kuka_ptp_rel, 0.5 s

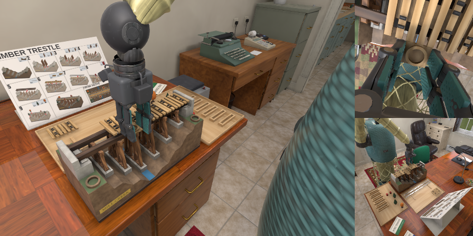R joints 141 -4 53 117 -43 -44 72, 483 172 210, -1 0 -100, 17 -99 0, 35. Torso joints 587. Base. Camera 111 330 525, 64 -50 -58, -59 -81 4

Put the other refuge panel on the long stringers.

PTP_REL {A1 -0.42, A2 -0.83, A3 -0.74, A4 0.12, A5 -0.40, A6 1.23, A7 0.30}
GRIP(25.1)
